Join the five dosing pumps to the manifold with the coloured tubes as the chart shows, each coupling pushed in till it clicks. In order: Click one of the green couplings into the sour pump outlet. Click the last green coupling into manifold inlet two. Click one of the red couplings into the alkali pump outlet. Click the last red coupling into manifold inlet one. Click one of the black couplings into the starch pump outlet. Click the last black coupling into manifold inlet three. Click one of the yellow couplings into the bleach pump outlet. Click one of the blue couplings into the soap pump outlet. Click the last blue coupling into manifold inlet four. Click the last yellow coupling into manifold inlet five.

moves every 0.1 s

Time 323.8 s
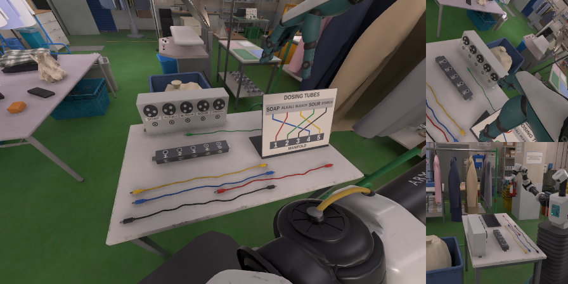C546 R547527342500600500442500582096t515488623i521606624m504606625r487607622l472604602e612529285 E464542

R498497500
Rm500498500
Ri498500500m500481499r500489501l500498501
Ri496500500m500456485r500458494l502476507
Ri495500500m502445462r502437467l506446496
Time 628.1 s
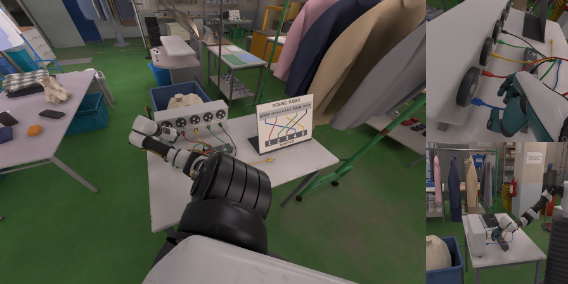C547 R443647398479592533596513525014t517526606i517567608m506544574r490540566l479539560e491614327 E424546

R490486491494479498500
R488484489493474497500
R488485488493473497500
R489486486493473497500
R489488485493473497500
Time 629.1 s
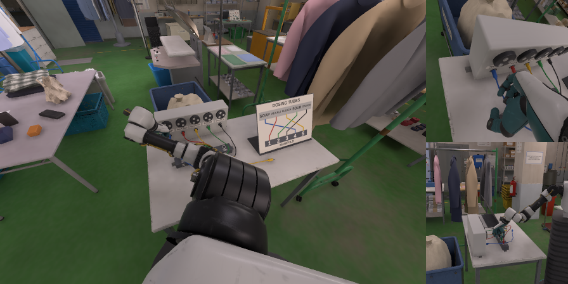C547 R432636383480597486540521589014t517526606i517567608m506544574r490540566l479539560e500611332 E424546

R496495481493474497500
R496496480493473498500
R497496480493473498500
R498497479493474498500
R499497479493474498500
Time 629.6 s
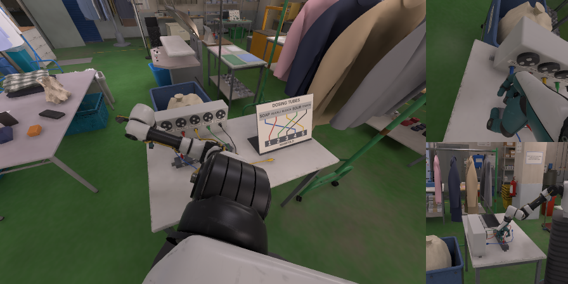C547 R431635372496595468495532595014t517526606i517567608m506544574r490540566l479539560e506608336 E424546

R500499478492473498500
R501499478493473499500
R502499477493473500500
R503499477493474500500
R503500478493474500500
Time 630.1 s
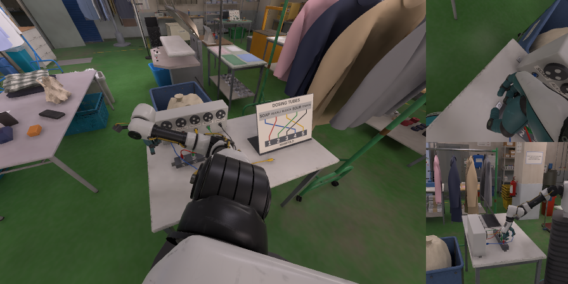C547 R432635360517590459452544576014t517526606i517567608m506544574r490540566l479539560e511603339 E424546

R503501477492474501500
R504500476492474502500
R505500476492474502500
R506500476493474503500
R506501475492474504500
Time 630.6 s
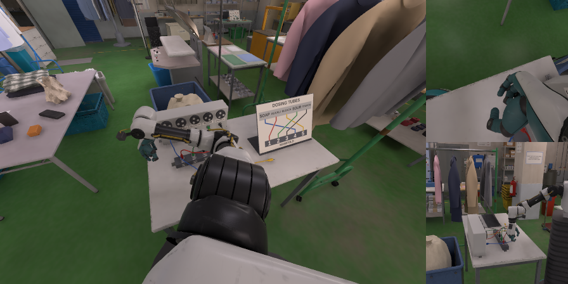C547 R435636348534585460422549538014t517526606i517567608m506544574r490540566l479539560e516599342 E424546

R507501475492474505500
R508501475492474505500
R509500476492475506500
R509500476491475506500
R510500476491475507500
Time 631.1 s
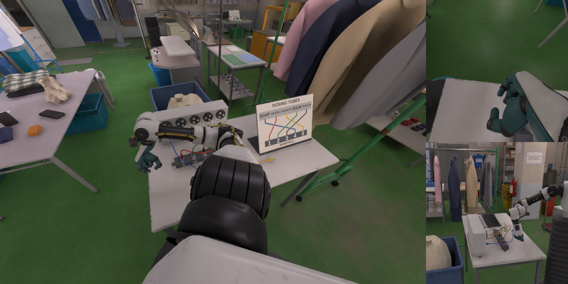C547 R440637335544584467410543490014t517526606i517567608m506544574r490540566l479539560e519596344 E424546

R510500476491476508500
R511500476491476509500
R512500476491476510500
R513500477491476510500
R512500478491477510500
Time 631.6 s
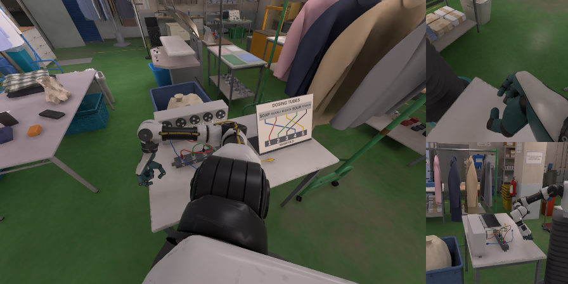C547 R446638323543586473420523445014t517526606i517567608m506544574r490540566l479539560e523592345 E424546

R511499479491479511500
R510499481492483510500
R506499489495490506500
R502499495498496502500
hold
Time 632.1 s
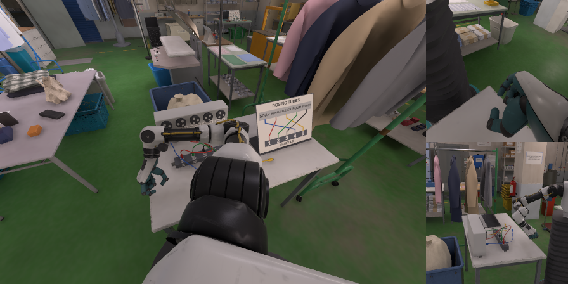C547 R450638316537589474434506425014t517526606i517567608m506544574r490540566l479539560e525591346 E424546

hold
hold
B498499501
B495498502
B491496504
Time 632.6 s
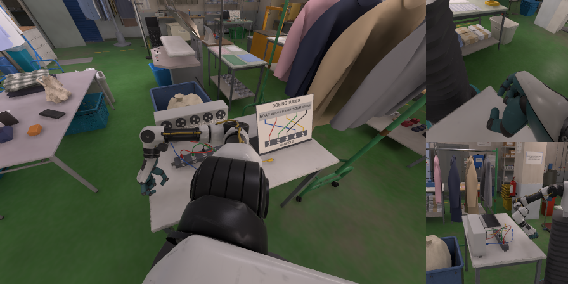C546 R450638316538589474434506425014t517526606i517567608m506544574r490540566l479539560e526591346 E424546

B488494506
B485492508
B481491509
B477490511
B474488513
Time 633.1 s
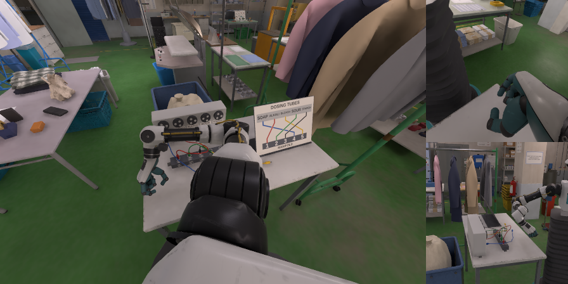C547 R450638316538589474434506425014t517526606i517567608m506544574r490540566l479539560e525591345 E424546

B472486514
B469485515
B466484516
B464483518
B461481519
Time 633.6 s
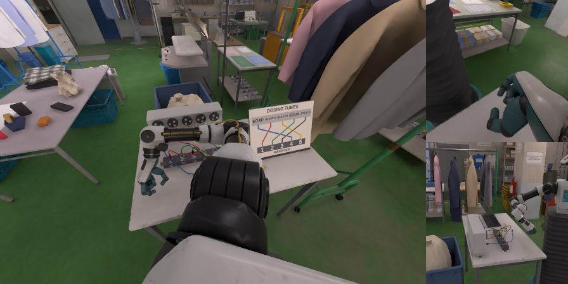C546 R450638316538589474434506425014t517526606i517567608m506544574r490540566l479539560e524591345 E424546

B459480520
B457479521
B456479522
B454477523
B454477523
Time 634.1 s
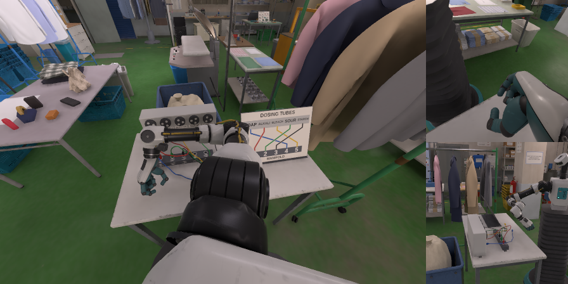C546 R450638316538589474434506425014t517526606i517567608m506544574r490540566l479539560e523591345 E424546

B452477523
B452477523
B451476524
B451476524
B450475525
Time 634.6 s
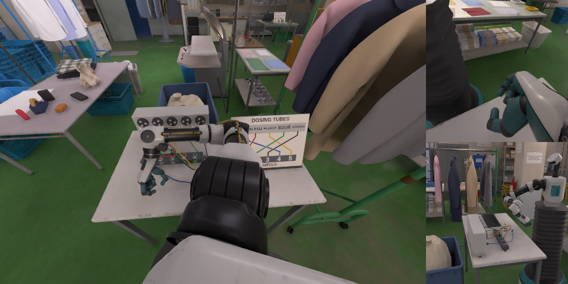C546 R450638316538589474434506425014t517526606i517567608m506544574r490540566l479539560e523591345 E424546

B451476524
B452477523
B453477523
B455477523
B456478522
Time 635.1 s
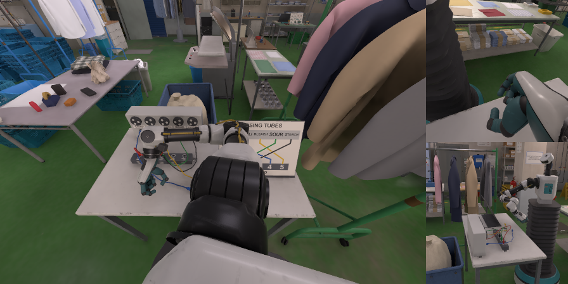C546 R450638316537589474434506425014t517526606i517567608m506544574r490540566l479539560e523591345 E424546

B457479521
B459480520
B461481519
B464483518
B466484517
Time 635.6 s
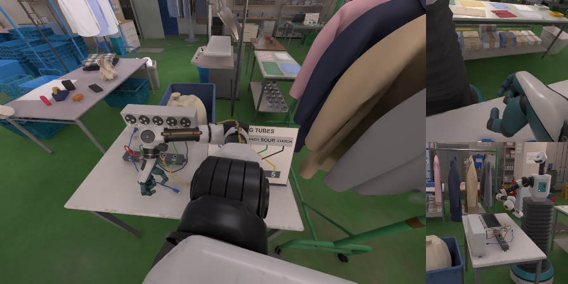C547 R450638316537589474434505425014t517526606i517567608m506544574r490540566l479539560e523591345 E424546

B468485516
B471486514
B474488513
B477489511
B481491509
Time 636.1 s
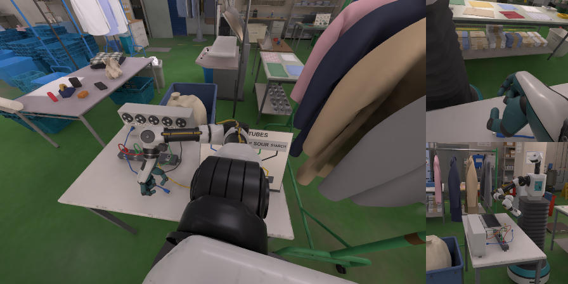C547 R450638316537589474434506425014t517526606i517567608m506544574r490540566l479539560e524591345 E424546

B484492508
B487494507
B491496505
B495497503
hold
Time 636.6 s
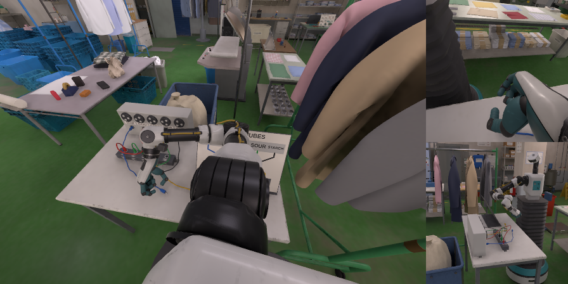C546 R450638316537589474434506425014t517526606i517567608m506544574r490540566l479539560e524591346 E424546

hold
hold
hold
hold
hold
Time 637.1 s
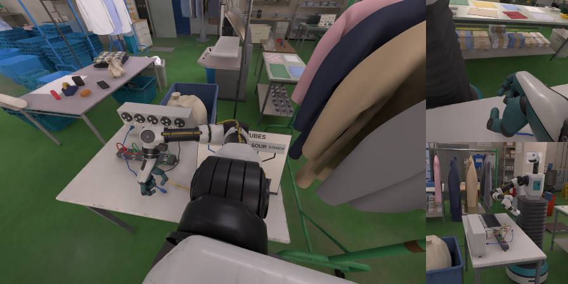C546 R450638316537589474434506425014t517526606i517567608m506544574r490540566l479539560e525591346 E424546

E508499
E532498
E562495
E586493
E591493
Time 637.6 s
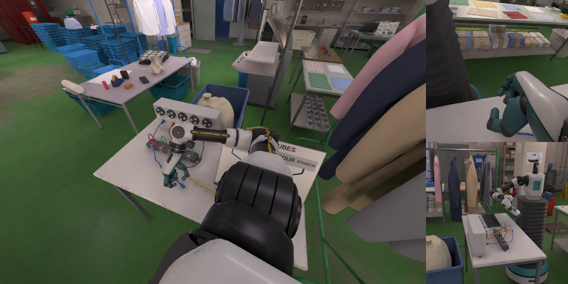C545 R475639327529589465417506445014t517526606i517567608m506544574r490540566l479539560e555591335 E440545

E574494
hold
hold
hold
hold
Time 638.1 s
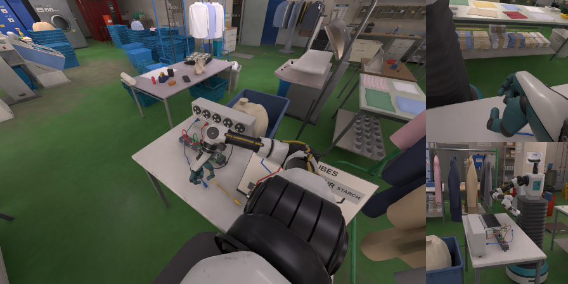C544 R495639330521589460407506463014t517526606i517567608m506544574r490540566l479539560e575592322 E451544

hold
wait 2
R499506507
R498515516500501501500
R497524525
R497530531500501501500
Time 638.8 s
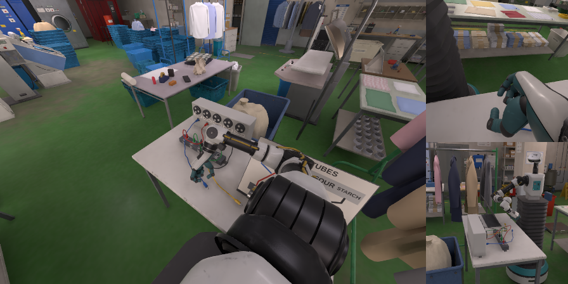C544 R494645337520589459407504464014t517526606i517567608m506544574r490540566l479539560e570600320 E451544

R496534532500501500500
R496535530
R496532522501500498500
R497527515502499498500
R498522508
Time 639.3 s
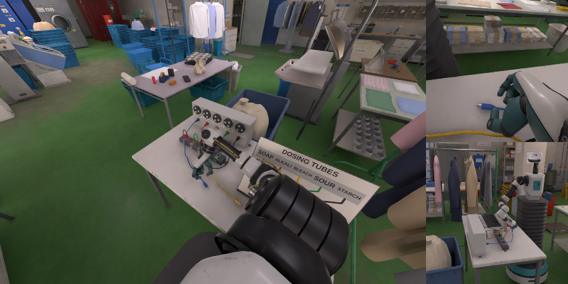C545 R493663350521589459407505465014t517526606i517567608m506544574r490540566l479539560e551614317 E451544

R499517502
R500510499
hold
hold
hold
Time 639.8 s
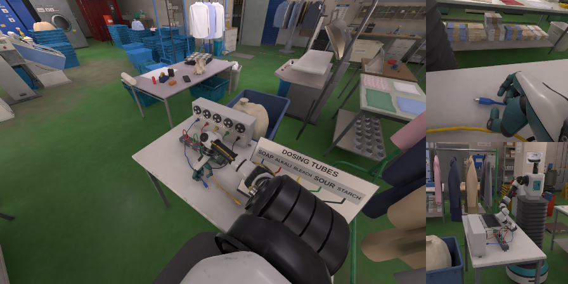C544 R493668351521589460407506464014t517526606i517567608m506544574r490540566l479539560e548616316 E451544

R501500494500494500500
R502502488500488500500
R503503485500485500500
R503504486500485500500
R502508491500490500500
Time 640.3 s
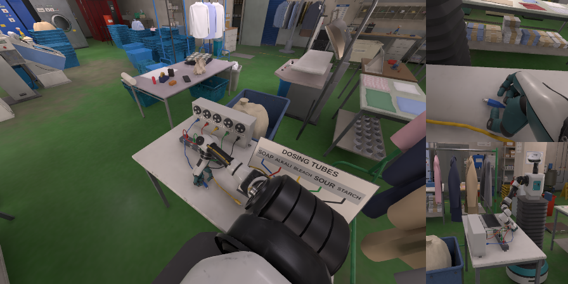C544 R495670346529589465417506445014t517526606i517567608m506544574r490540566l479539560e544619314 E451544

R500512496
R500511499
R500508499
R500503499
hold
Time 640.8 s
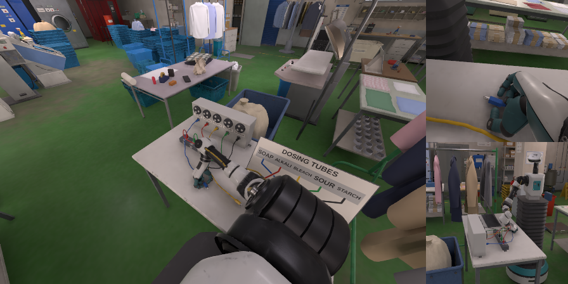C544 R494675346529589465417505444014t517526606i518566607m506544574r490540566l479539560e541621313 E451544

hold
Rt500505500i500496501
hold
Ri500496501
Rt500502500i500496500
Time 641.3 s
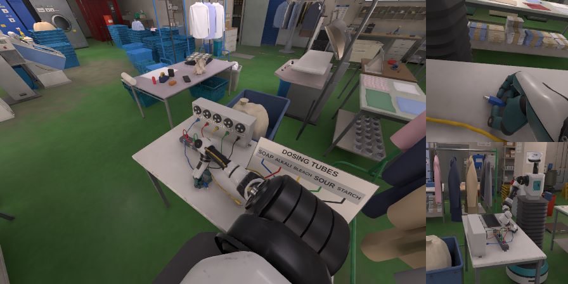C544 R494675346529589465417505444008t517531606i518563607m506544574r490540566l479539560e541621313 E451544

Rt500502500i500496500
Rt500498501i500496501
Rt500497500i500496501
Rt501507496i501494497m500500499r500500498l500500499
Rt502518491i503487492m500500497r500500497l500500497
